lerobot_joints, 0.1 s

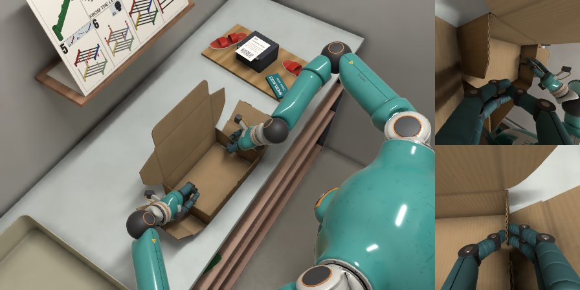R joints 98 59 -82 126 -138 82 10, 529 -121 52, 62 -2 -78, -5 -100 -2, 0, tips 0 -8 145, 12 8 146, -12 8 146. L joints 67 67 -42 97 -56 60 -65, 509 113 94, -3 -83 -55, -3 -55 83, 0, tips 0 6 144, 12 -3 146, -12 0 144. Torso joints 409. Base. Camera 121 565 1195, 32 -47 -82, -83 -56 0
{"right_j1.pos": 98.3, "right_j2.pos": 58.8, "right_j3.pos": -82.2, "right_j4.pos": 125.6, "right_j5.pos": -138.2, "right_j6.pos": 82.3, "right_j7.pos": 9.6, "right_grip.pos": 0, "right_thumb_x.pos": 0.0, "right_thumb_y.pos": -7.8, "right_thumb_z.pos": 144.8, "right_index_x.pos": 11.5, "right_index_y.pos": 8.3, "right_index_z.pos": 146.3, "right_middle_x.pos": -11.5, "right_middle_y.pos": 7.8, "right_middle_z.pos": 146.2, "left_j1.pos": 67.1, "left_j2.pos": 66.6, "left_j3.pos": -42.1, "left_j4.pos": 96.8, "left_j5.pos": -55.8, "left_j6.pos": 60.2, "left_j7.pos": -64.6, "left_grip.pos": 0, "left_thumb_x.pos": 0.0, "left_thumb_y.pos": 5.9, "left_thumb_z.pos": 144.2, "left_index_x.pos": 11.5, "left_index_y.pos": -3.2, "left_index_z.pos": 146.0, "left_middle_x.pos": -11.5, "left_middle_y.pos": -0.5, "left_middle_z.pos": 144.1, "t1.pos": 409.1, "forward.pos": 0.0, "left.pos": 0.0, "turn_left.pos": 0.0}

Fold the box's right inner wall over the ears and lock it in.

{"right_j1.pos": 98.2, "right_j2.pos": 58.6, "right_j3.pos": -82.4, "right_j4.pos": 124.9, "right_j5.pos": -138.0, "right_j6.pos": 82.0, "right_j7.pos": 9.1, "right_grip.pos": 0, "right_thumb_x.pos": 0.0, "right_thumb_y.pos": -2.1, "right_thumb_z.pos": 142.4, "right_index_x.pos": 11.5, "right_index_y.pos": 4.0, "right_index_z.pos": 145.2, "right_middle_x.pos": -11.5, "right_middle_y.pos": 2.6, "right_middle_z.pos": 143.8, "left_j1.pos": 66.7, "left_j2.pos": 65.2, "left_j3.pos": -42.7, "left_j4.pos": 95.1, "left_j5.pos": -56.1, "left_j6.pos": 60.3, "left_j7.pos": -65.8, "left_grip.pos": 0, "left_thumb_x.pos": 0.0, "left_thumb_y.pos": 4.1, "left_thumb_z.pos": 143.9, "left_index_x.pos": 11.5, "left_index_y.pos": -2.6, "left_index_z.pos": 145.6, "left_middle_x.pos": -11.5, "left_middle_y.pos": -5.4, "left_middle_z.pos": 146.1, "t1.pos": 408.6, "forward.pos": -0.1, "left.pos": 0.1, "turn_left.pos": 0.0}
